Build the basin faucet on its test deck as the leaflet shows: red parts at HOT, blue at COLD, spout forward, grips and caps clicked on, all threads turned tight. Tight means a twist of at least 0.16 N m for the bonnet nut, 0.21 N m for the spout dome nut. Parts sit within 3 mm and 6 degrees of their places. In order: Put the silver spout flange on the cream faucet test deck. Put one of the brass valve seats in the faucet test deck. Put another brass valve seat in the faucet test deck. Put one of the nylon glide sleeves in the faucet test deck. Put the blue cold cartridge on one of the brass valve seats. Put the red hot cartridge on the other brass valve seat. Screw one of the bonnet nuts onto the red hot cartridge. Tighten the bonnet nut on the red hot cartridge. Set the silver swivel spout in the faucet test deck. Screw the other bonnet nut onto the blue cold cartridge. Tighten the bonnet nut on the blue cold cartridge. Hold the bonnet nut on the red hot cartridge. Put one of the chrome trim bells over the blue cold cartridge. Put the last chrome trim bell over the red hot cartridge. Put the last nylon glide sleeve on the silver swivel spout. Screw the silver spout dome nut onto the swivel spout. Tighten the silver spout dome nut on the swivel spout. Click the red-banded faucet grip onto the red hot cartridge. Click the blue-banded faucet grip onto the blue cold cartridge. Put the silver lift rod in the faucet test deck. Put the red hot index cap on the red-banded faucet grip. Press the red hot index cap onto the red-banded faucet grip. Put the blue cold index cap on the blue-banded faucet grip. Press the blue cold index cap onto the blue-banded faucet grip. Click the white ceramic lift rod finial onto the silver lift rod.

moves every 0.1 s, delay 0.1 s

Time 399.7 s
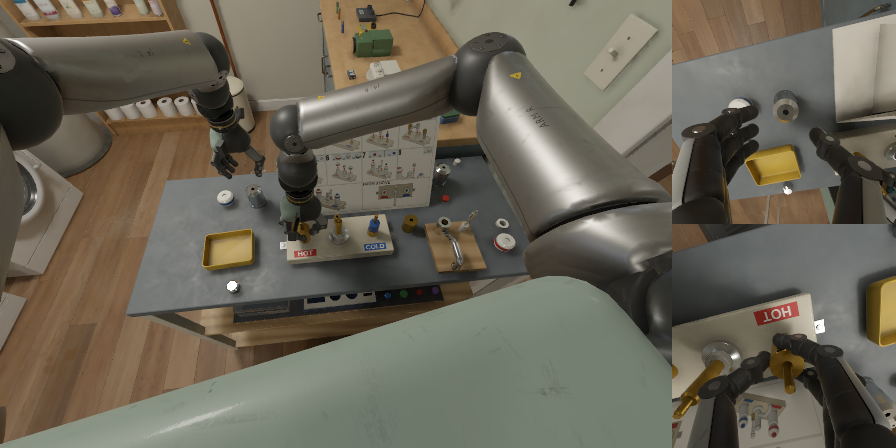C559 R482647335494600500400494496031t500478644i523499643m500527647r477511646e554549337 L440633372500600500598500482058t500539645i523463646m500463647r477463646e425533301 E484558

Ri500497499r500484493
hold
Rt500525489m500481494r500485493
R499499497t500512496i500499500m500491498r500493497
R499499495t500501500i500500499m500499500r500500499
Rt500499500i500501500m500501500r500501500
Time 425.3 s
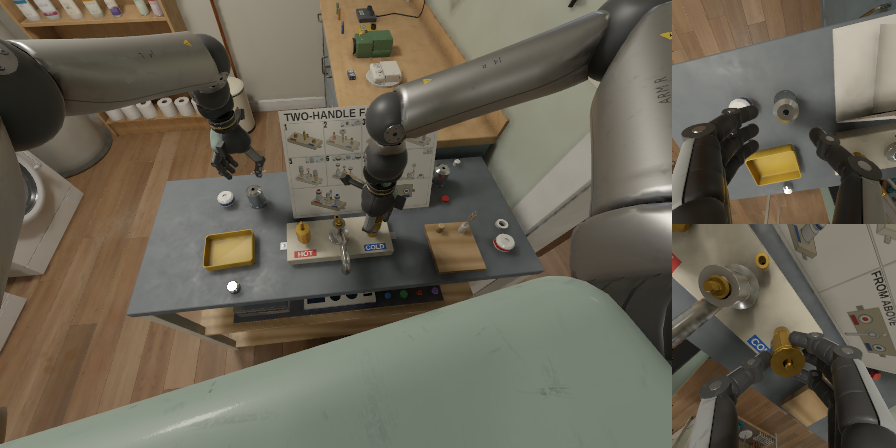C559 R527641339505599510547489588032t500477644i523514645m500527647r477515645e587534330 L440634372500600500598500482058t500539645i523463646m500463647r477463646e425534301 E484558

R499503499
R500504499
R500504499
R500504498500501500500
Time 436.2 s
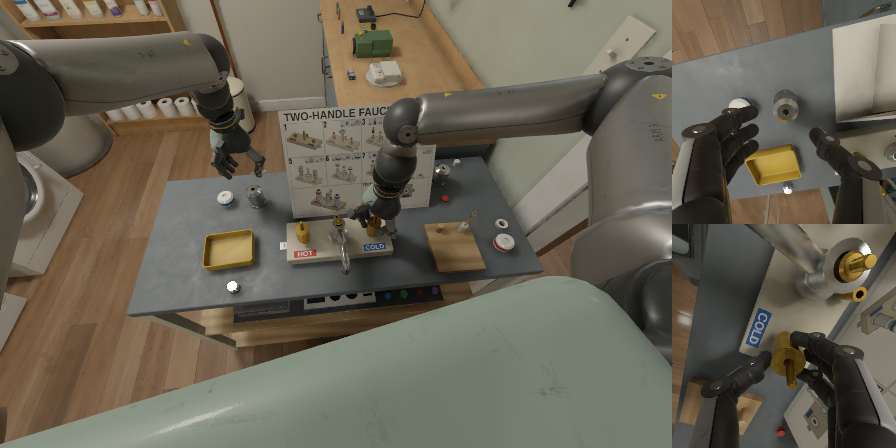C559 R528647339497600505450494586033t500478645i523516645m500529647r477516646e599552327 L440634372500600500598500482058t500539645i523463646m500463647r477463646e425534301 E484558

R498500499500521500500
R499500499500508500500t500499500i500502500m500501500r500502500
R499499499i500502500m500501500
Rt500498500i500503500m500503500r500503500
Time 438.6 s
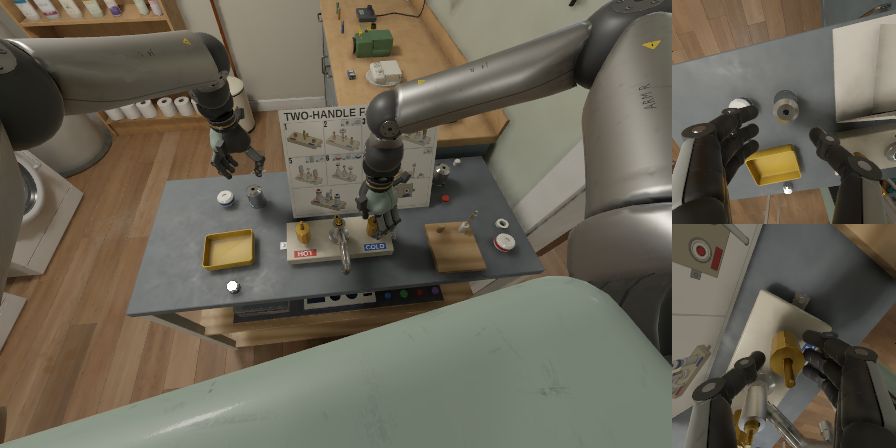C559 R527646341504600495570494429043t500469645i523529646m500530647r477529646e587537331 L440633372500600500598500482058t500539645i523463646m500463647r477463646e425533301 E484558

R499499497500440500500
R499499497500441500500e498500501
R499499497500441501500e504509500
R500499497500441501500
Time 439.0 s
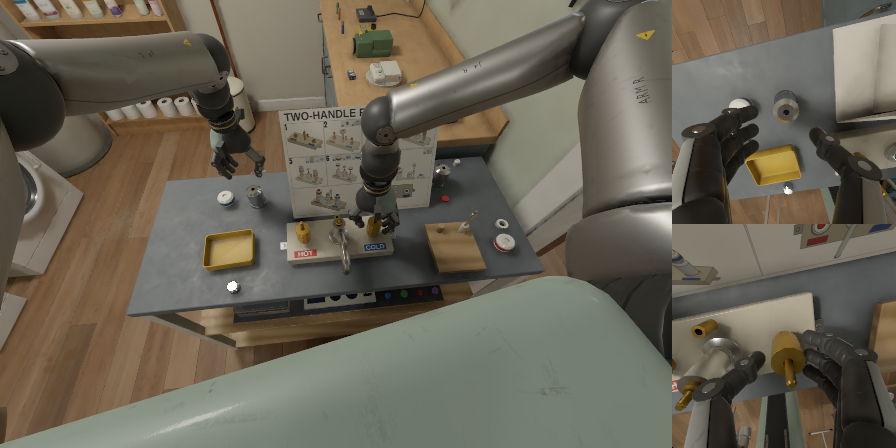C559 R527646340506600501599494510043t500469645i523529646m500530647r477529646e584534332 L440634372500600500598500482058t500539645i523463646m500463647r477463646e425534301 E484558

R501499497500441500500
R501499497500441500500
R501499498500442500500t500501500i500499500m500498500r500499500
R501499498500451500500t500505500i500495500m500495500r500496500
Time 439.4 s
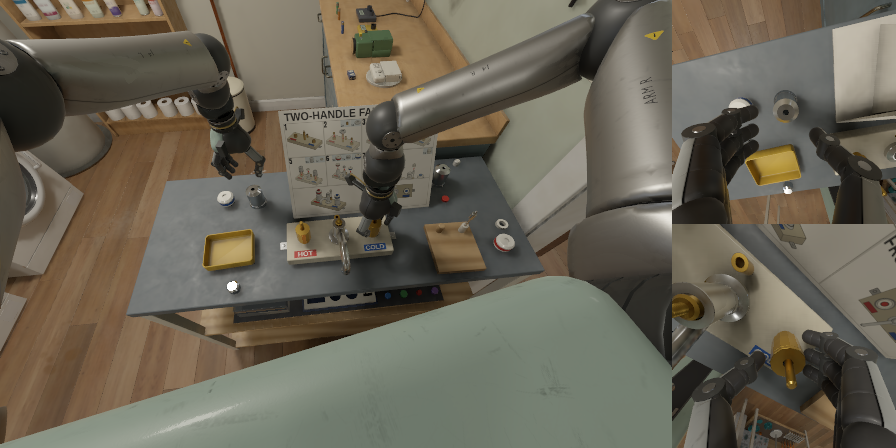C559 R527647339504600505556494583043t500469645i523529646m500530647r477529646e585534331 L440634372500600500598500482058t500539645i523463646m500463647r477463646e425534301 E484558

R501499498500462500500m500495500
R500499499500479501500t500505500i500495500m500500499r500495500
R499499499500493500500t500505500i500495500m500500499r500496500
R499499498500499500500t500505500i500496500r500496500
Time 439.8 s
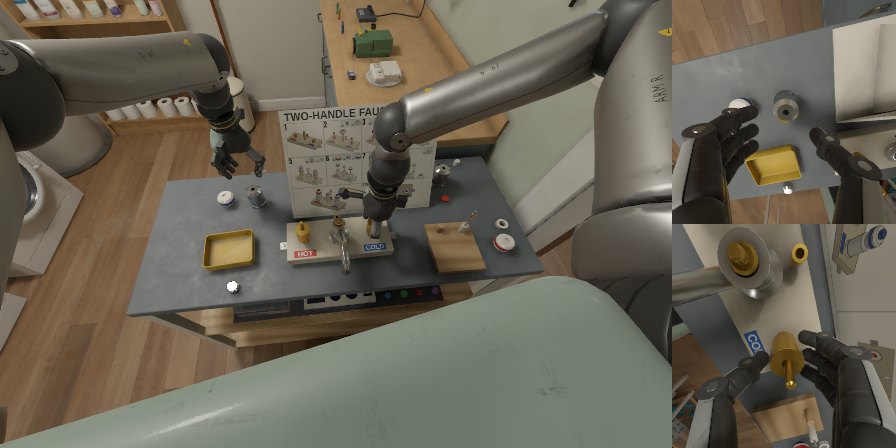C559 R528647339501600506513494599037t500474645i523524646m500529647r477525646e587532330 L440634372500600500598500482058t500539645i523463646m500463647r477463646e425534301 E484558

Rt500502499i500499500m500498500r500499500
R500499499500502500500t500511497i500496499m500492499r500496499
R499499499500516500500t500519492i500491497m500487497r500491497
R499499499500533500500t500521491i500490497m500486497r500490497
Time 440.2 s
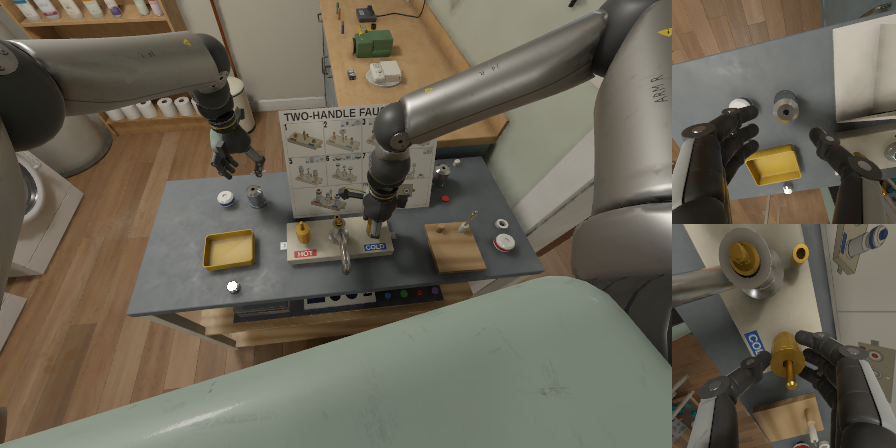C559 R528647339501600506516494599033t500478644i523520646m500528646r477521646e588533330 L440634372500600500598500482058t500539645i523463646m500463647r477463646e425534301 E484558

R498499500500548500500t500520492i500491498m500484497r500491498
R499499501500556500500t500517493i500496499r500496499e494506503
R499499501500559499500t500515495i500499500r500498500
R500499501500559499500t500513496i500501500m500487497r500499500
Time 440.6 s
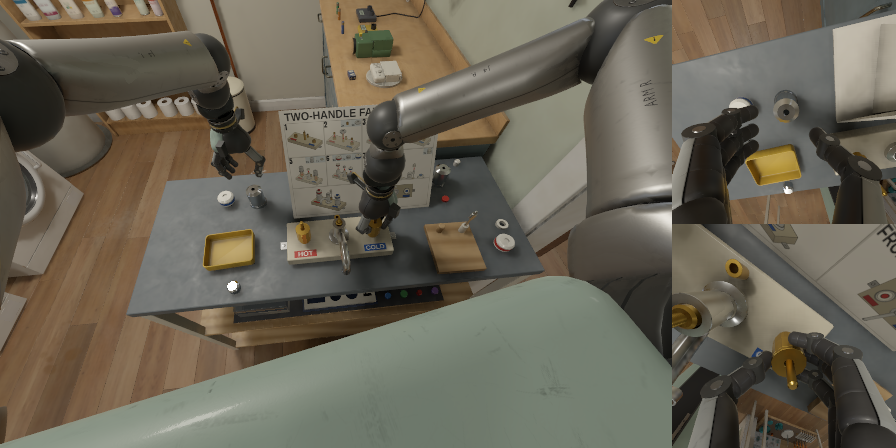C559 R527647339504600504577494563031t500480644i523514644m500529647r477516645e586535331 L440634372500600500598500482058t500539645i523463646m500463647r477463646e425534301 E484558

R500499501500560500500t500511496m500488497r500500501
R501499500501560500500t500510497i500502501m500489498
R501499500500560500500t500508498m500490498r500501500e501508500
R501500500500560500500t500507498i500502501
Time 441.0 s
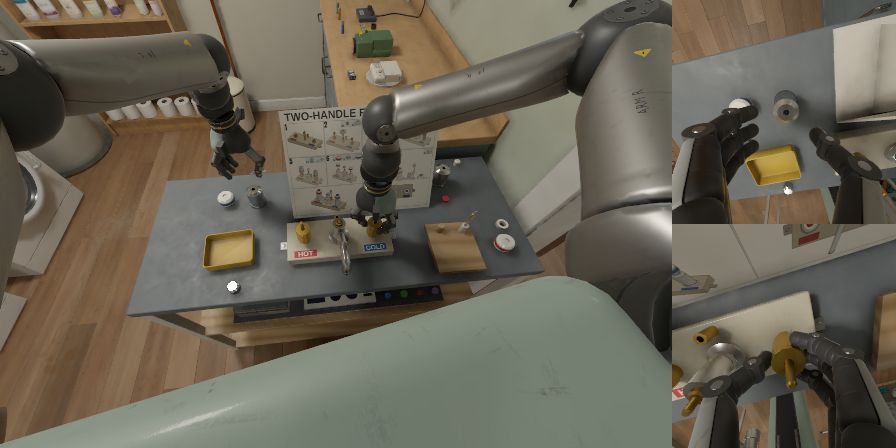C559 R527647340505600499598495479032t500479644i523515645m500529647r477517646e587539331 L440634372500600500598500482058t500539645i523463646m500463647r477463646e425534301 E484558

R502500499500559500500t500506498m500491498r500502500
R502500498500560500500m500492498
R501500498500559499500t500505498i500501500m500491498e506509498
R501500498500559499500t500507498
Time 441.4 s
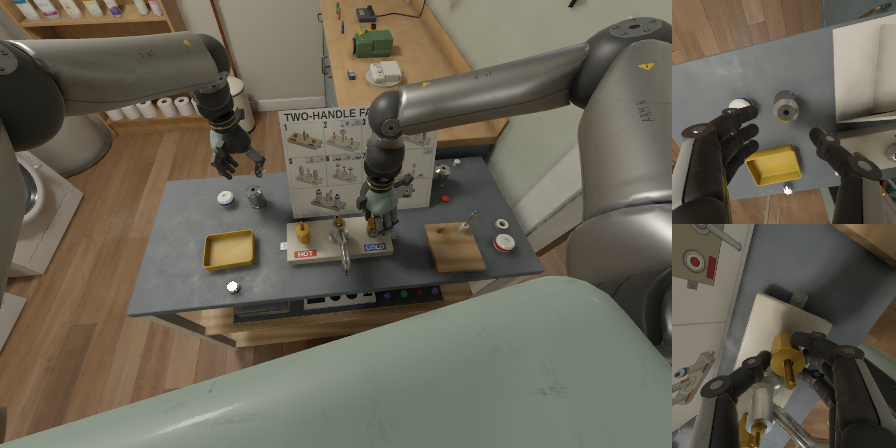C559 R528647341502600495545495411032t500478645i523517646m500528647r477518645e590543330 L440634372500600500598500482058t500539645i523463646m500463647r477463646e425534301 E484558

R501499498500560500500t500508498r500499500
R501500497500559500500t500509497i500499499m500491498e511509496
R500500497500559500500t500510497
R500499497500559500500i500498500m500490498r500499500
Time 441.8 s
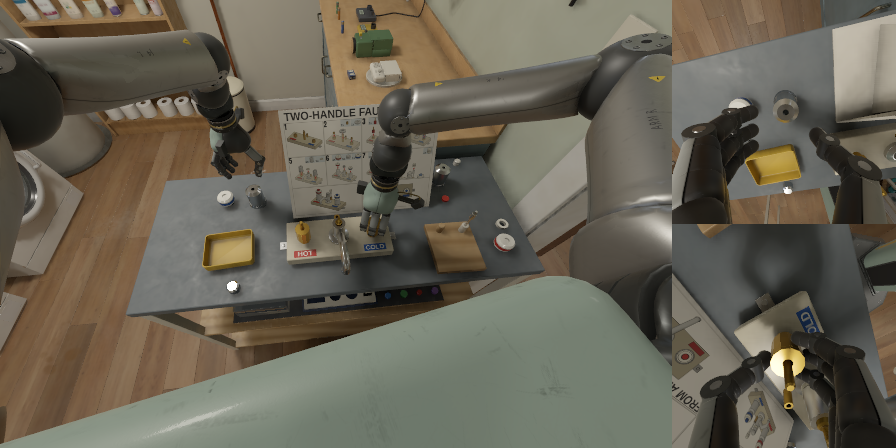C559 R528647341498600495459495409032t500478645i523517645m500528647r477518645e595547329 L440633372500600500598500482058t500539645i523463646m500463647r477463646e425534301 E484558

R500500496500559500500i500499500e508507497
R499500496500560500500e506506497
R499499497500560500500e504507498
R498499497500560500500t500509498
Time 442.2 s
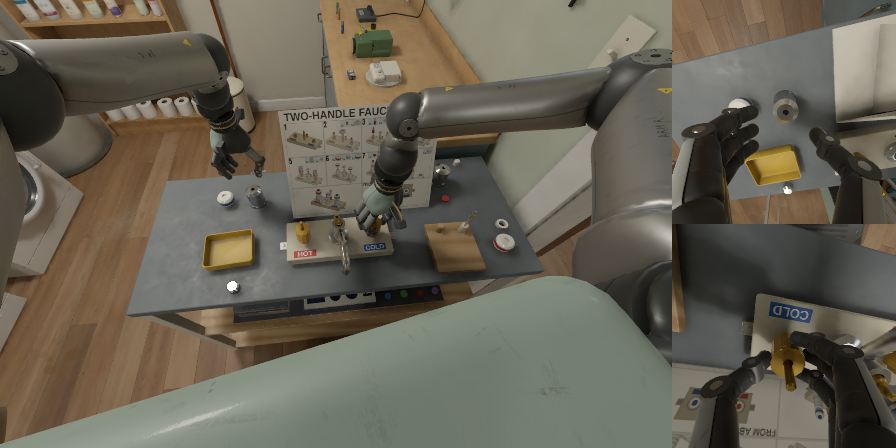C559 R529647340495600498403495474032t500478644i523516645m500528647r477517645e599550327 L440634372500600500598500482058t500539645i523463646m500463647r477463646e425534301 E484558

R498500497500559500500t500508498i500501500m500491498
R497499497500559500500e498504501
R497499497500559500500t500507498
R497500498501558499500t500506499m500493499e492496505
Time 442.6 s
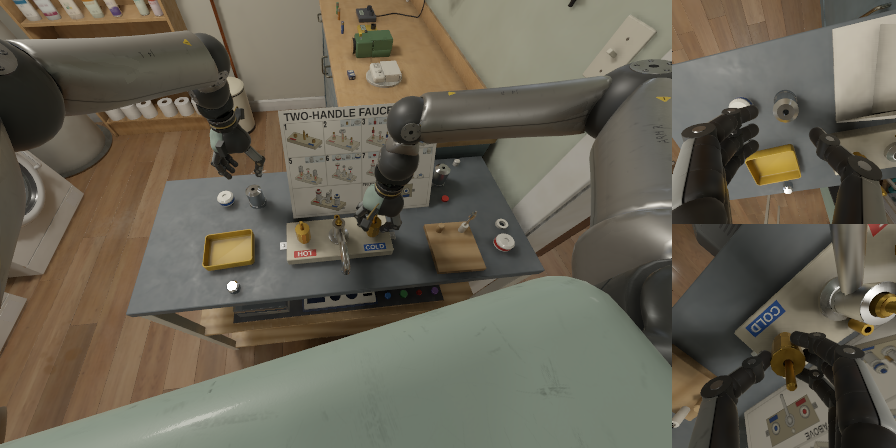C559 R529647340495600503419495558032t500478645i523516645m500528647r477517646e600552326 L440633372500600500598500482058t500539645i523463646m500463647r477463646e425534301 E484558

R497500498500550499500t500502499m500497499
R498499499500538500500t500500499m500501500e492497504
R499500499500521500500t500499500r500501500
R499499499501508500500i500501500m500501500r500502500
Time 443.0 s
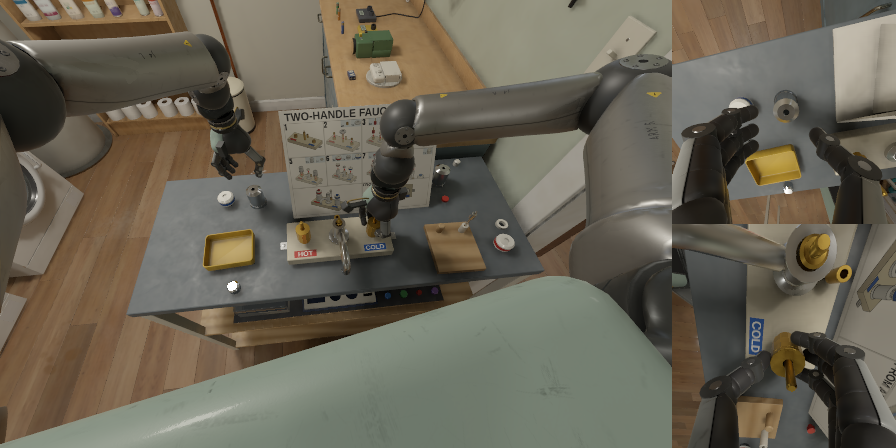C559 R528647339498600505472495596035t500477645i523516645m500529647r477517646e598552327 L440634372500600500598500482058t500539645i523463646m500463647r477463646e425534301 E484558

R499499499t500499500i500502500m500501500
Rt500498500i500504500m500503500r500504500
R499499499500498500500t500493500i500509501m500506500r500509501
R500499499500485500500t500492500i500510501m500505500r500509501
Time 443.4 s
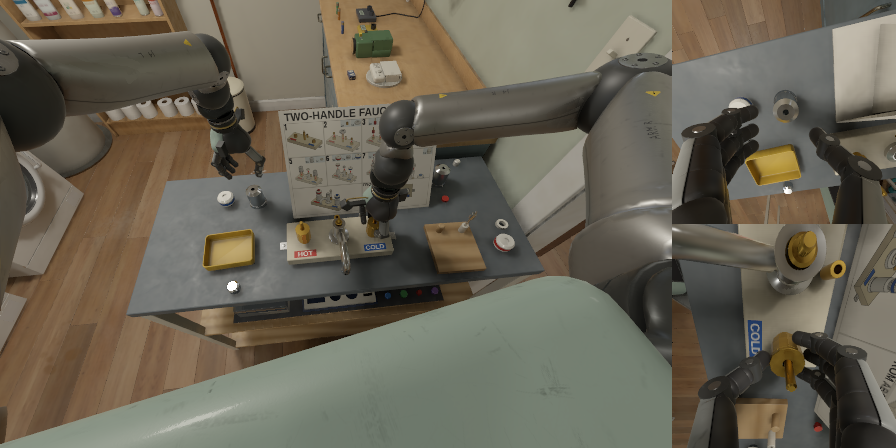C559 R528647339498600506475494597038t500475645i523519645m500531647r477520646e597551328 L440634372500600500598500482058t500539645i523463646m500463647r477463646e425534301 E484558

R500499499500468500500t500494500i500509501m500502500r500508501
R501499499500454500500t500497500m500499500
R501499500500446500500m500498500e502494499
R500499500500442500500m500497500
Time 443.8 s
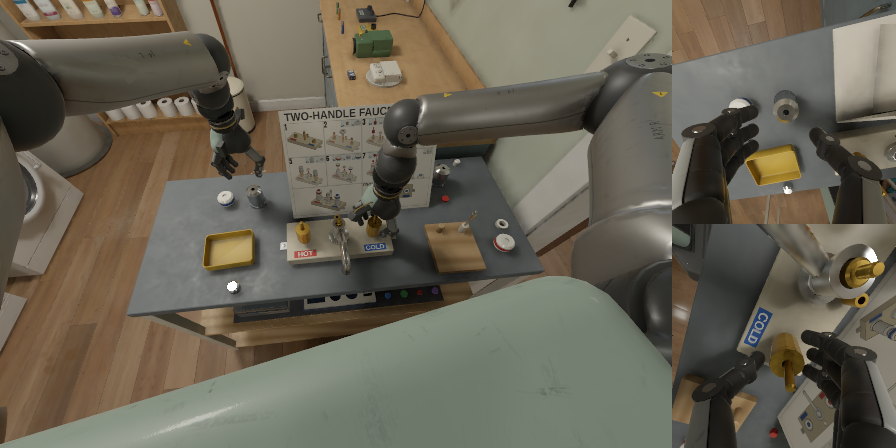C559 R528647339496600504430494571047t500468645i523528646m500534647r477529647e599551327 L440634372500600500598500482058t500539645i523463646m500463647r477463646e425534301 E484558

R500499500500441500500m500497500
R500500500500441500500m500497500e498494502
R500500501500441500500
R498499501500441500500
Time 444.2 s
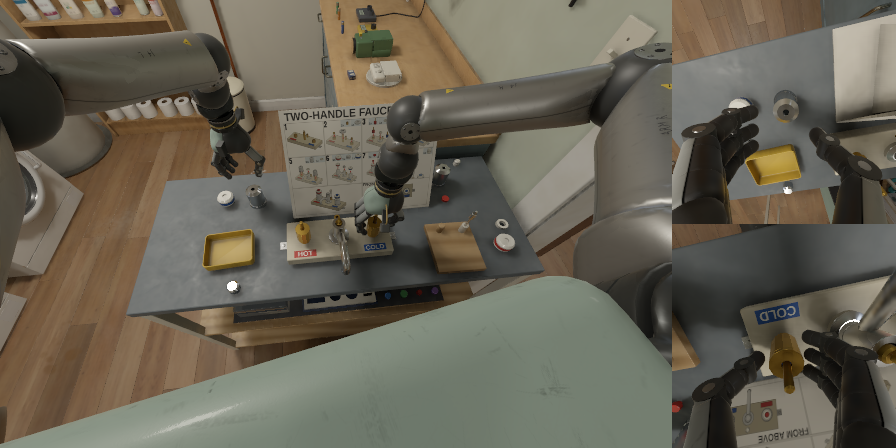C559 R529647340495600500401495491044t500468645i523529646m500531647r477529647e599548327 L440633372500600500598500482058t500539645i523463646m500463647r477463646e425534301 E484558

R498499500500440500500e491494505
R499499500500441500500
R499499500500441500500e488489506
R498499499500441500500
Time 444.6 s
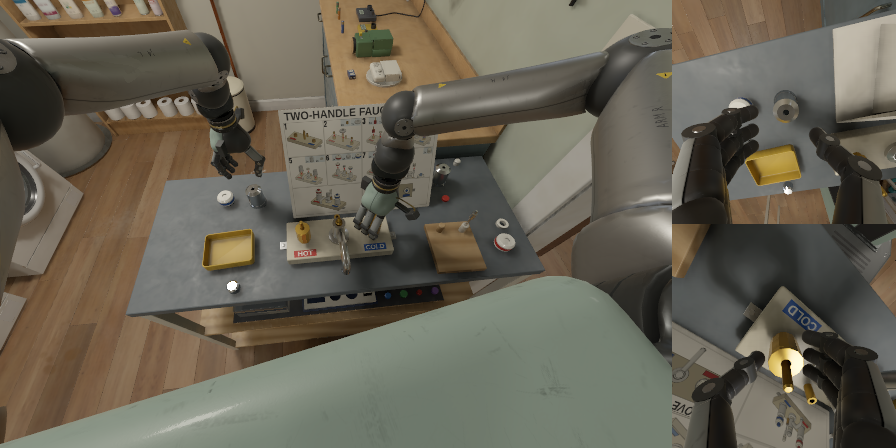C559 R528647340497600495444495417044t500468645i523529646m500530647r477529647e596545328 L440633372500600500598500482058t500539645i523463646m500463647r477463646e425534301 E484558

R498499499500442501500
R498499498500441501500
R498499499500441500500t500501500m500498500r500499500e486489505
R498499499500450500500t500505500i500496501m500495500r500495500
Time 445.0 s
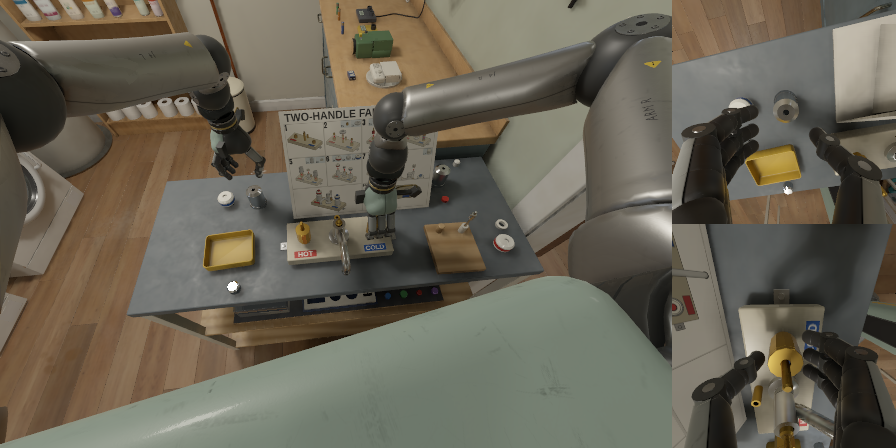C559 R528648340501600495528494404044t500468645i523529646m500530647r477529647e591542330 L440634372500600500598500482058t500539645i523463646m500463647r477463646e425534301 E484558

R499499498500461500500m500494500
R499499498500478500500t500505500i500495500m500498500r500495500
R500499499501492500500t500505500i500494500m500500499r500495500
Rt500505500i500494500r500495500
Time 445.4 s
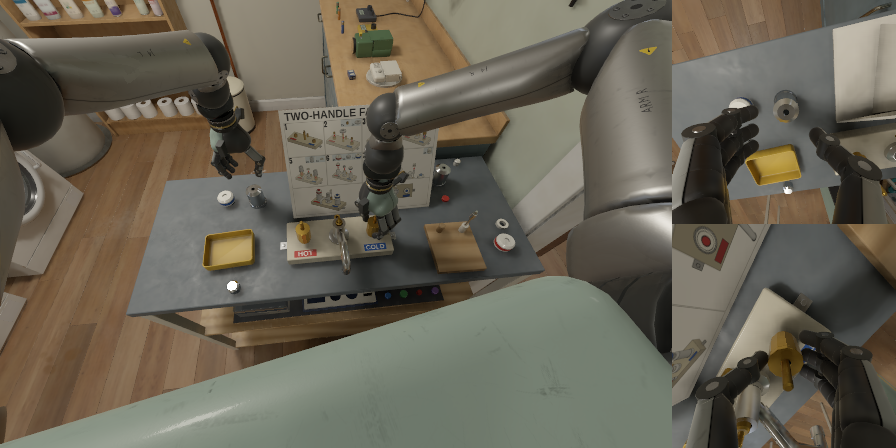C559 R528647340504600496569494428036t500473645i523525647m500527647r477524647e588539331 L440633372500600500598500482058t500539645i523463646m500463647r477463646e425533301 E484558

R499499499500500500500t500502500i500495500r500495500
Rt500500499i500494500r500495500
Rt500499500i500494500r500495500
Ri500494500m500500501r500495500
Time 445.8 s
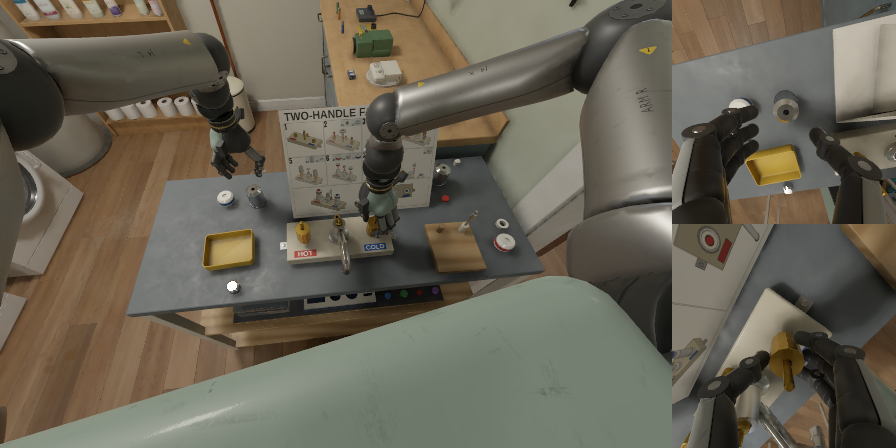C559 R528647340504600496570494429036t500475645i523518647m500528646r477518647e587538331 L440633372500600500598500482058t500539645i523463646m500463647r477463646e425533301 E484558

Ri500494500r500495500
Ri500494500r500495500
Ri500494500r500495500
Ri500493499m500500499r500495500
Ri500492499r500499500
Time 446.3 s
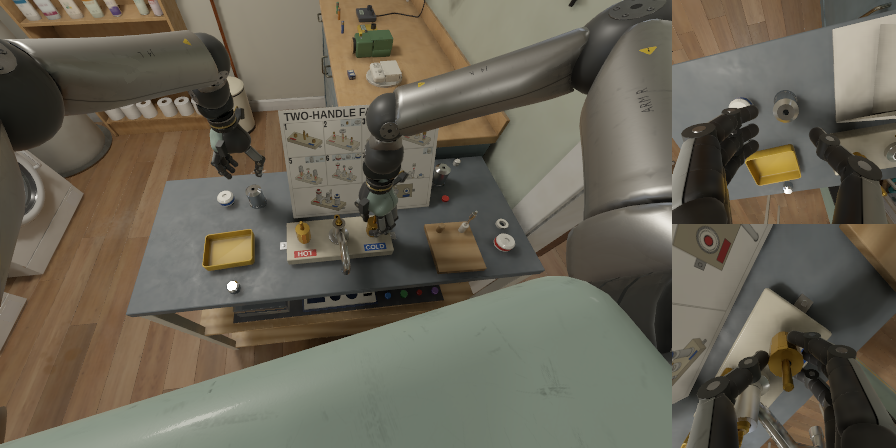C559 R528647340504600496570494428037t500474645i523512648m500529647r477512647e587539331 L440633372500600500598500482058t500539645i523463646m500463647r477463646e425534301 E484558

R499499499500501500500t500505499i500495498m500497499r500497499
R499499499500511500500t500518494i500490495m500490498r500491496
R499499499500523500500t500529487i500485492m500484496r500485493
R500499499501533500500t500532484i500482491m500483495r500482492e504504499
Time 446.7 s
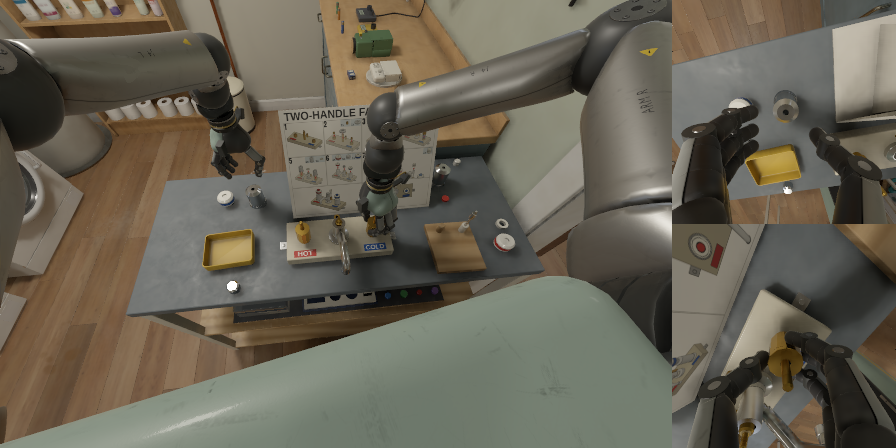C559 R528647340503600495561494421033t500476645i523510647m500526646r477510646e588539331 L440633372500600500598500482058t500539645i523463646m500463647r477463646e425534301 E484558

R500498499501540499500t500527488i500483493m500484496r500488495
R500498499500543499500t500522491i500486494m500486496r500495498
R500498498500544500500
R500498498501543500500i500485493
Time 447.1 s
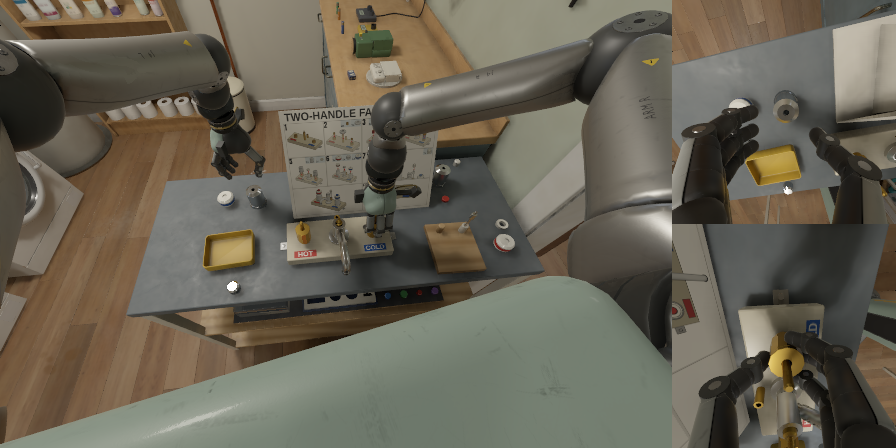C559 R528647341501600494506494400032t500477644i523510647m500526646r477505645e590542330 L440634372500600500598500482058t500539645i523463646m500463647r477463646e425534301 E484558

R500498498501543500500t500525490i500484493m500484496r500494498e508505497
R500498498500544500500
R500498497500543500500t500522491i500485493m500486496r500496498
R500498497500543499500t500525490i500484493m500484496r500495498
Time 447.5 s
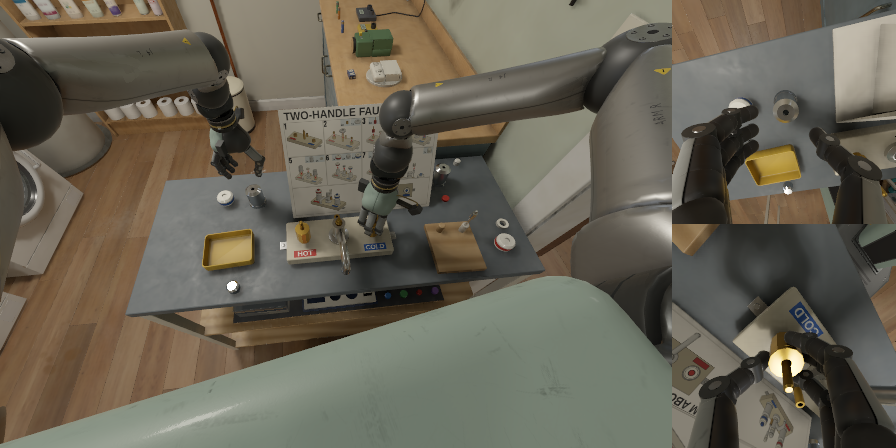C559 R528647340497600495445494417032t500477644i523510647m500526646r477505645e595544328 L440633372500600500598500482058t500539645i523463646m500463647r477463646e425533301 E484558

R500498497500543499500t500528487i500483492m500483495r500494497e504502499
R499498497500543500500t500531485i500481491m500481494r500492496
R499498497500543500500
R499498497500544499500i500482491
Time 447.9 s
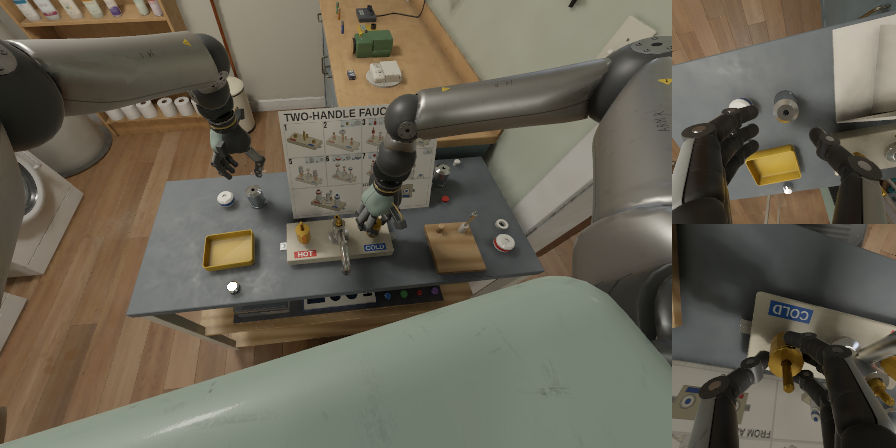C559 R528648340495600498406494467032t500477644i523509647m500526646r477506645e597547327 L440634372500600500598500482058t500539645i523463646m500463647r477463646e425534301 E484558

R499499499500500500500i500484492r500491496
Ri500489494r500485494
hold
hold
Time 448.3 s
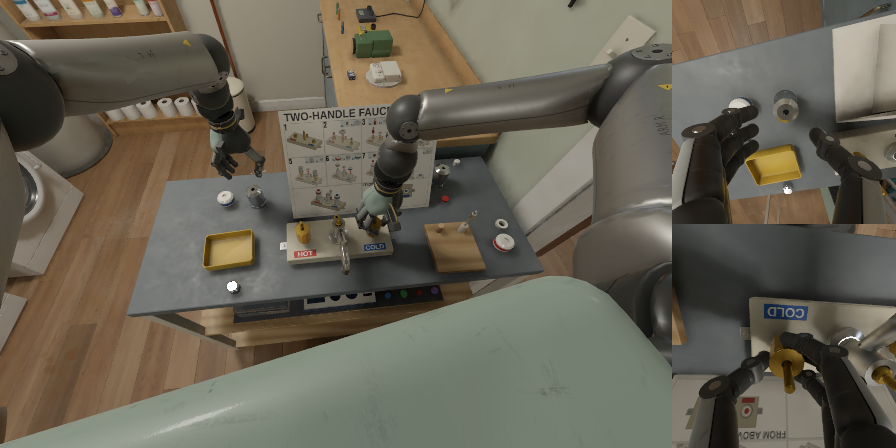C559 R529648340494600498403494475031t500477644i523504645m500526646r477509646e599549327 L440634372500600500598500482058t500539645i523463646m500463647r477463646e425534301 E484558

hold
R499499499t500529486i500491495r500487494
R499499497t500515495i500496498m500491498r500493498
R499499496t500499500i500499500m500500501r500499500
Ri500501500m500501500r500501500
R500499496
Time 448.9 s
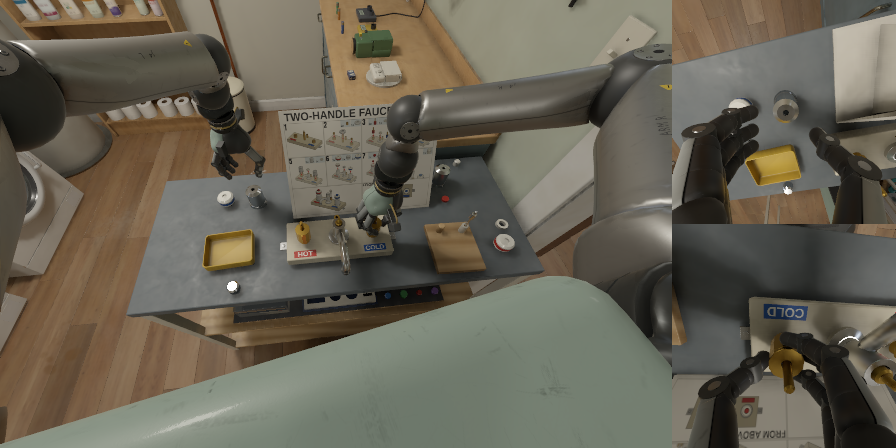C559 R528647340494600499403494475034t500475645i523505646m500527647r477509646e599548326 L440634372500600500598500482058t500539645i523463646m500463647r477463646e425534301 E484558

Rt500500499i500502500m500501500r500502500
Ri500502500m500502500r500502500
Rt500495500i500507500m500505500r500507500
Rt500490500i500516500m500509499r500517500
Rt500488501i500522500m500509500r500521501
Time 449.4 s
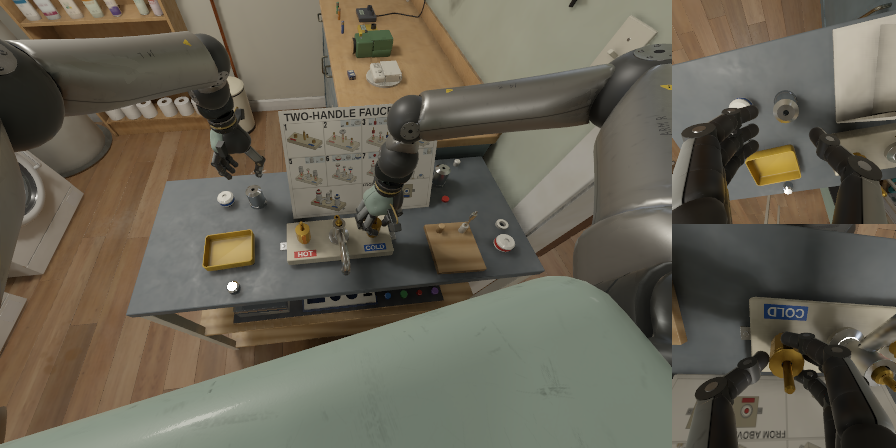C559 R529647340494600499403494475040t500473644i523507645m500531647r477512645e599548326 L440634372500600500598500482058t500539645i523463646m500463647r477463646e425534301 E484558

Rt500492501i500529500m500506500r500526500
Rt500497500i500517500m500502500r500514500
Rt500501500i500507501m500499500r500503500
Rt500502500i500499501m500498500r500496500
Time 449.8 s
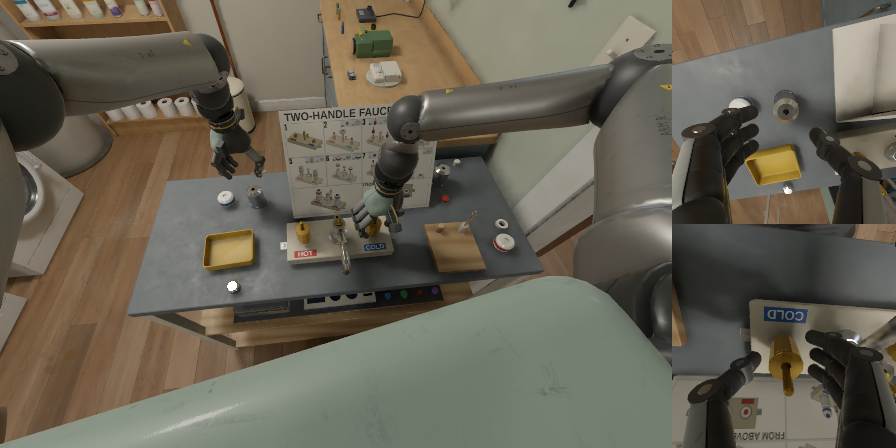C559 R529647339494600498404494474055t500464645i523534646m500537647r477536646e599549327 L440634372500600500598500482058t500539645i523463646m500463647r477463646e425534301 E484558

Rt500503500m500497500
Rt500502500m500497500
Rm500497500
R499499499t500501500i500498500m500499500
R499499501t500505500i500495500m500496500r500496500
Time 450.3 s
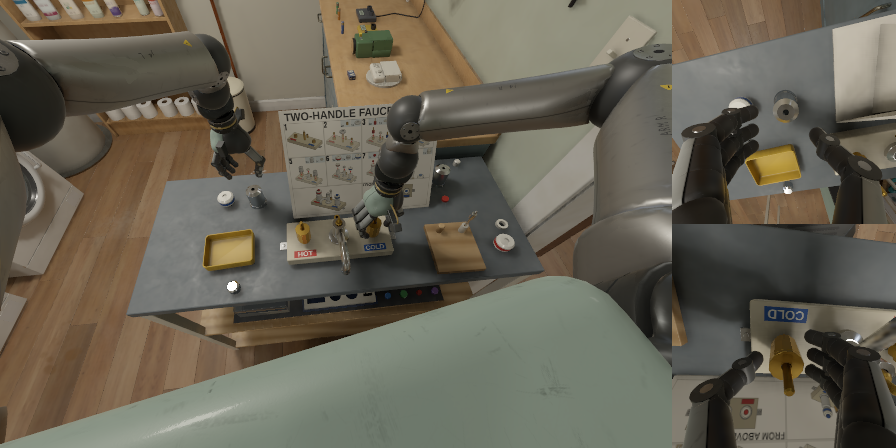C559 R529647339494600498404494474050t500467645i523532647m500534647r477532646e599549327 L440634372500600500598500482058t500539645i523463646m500463647r477463646e425534301 E484558

R498499502m500495500
Rt500505500i500495500m500495500r500496500
R499499500t500505500i500495500m500495500r500496500
Rt500505500i500495500m500495500r500496500
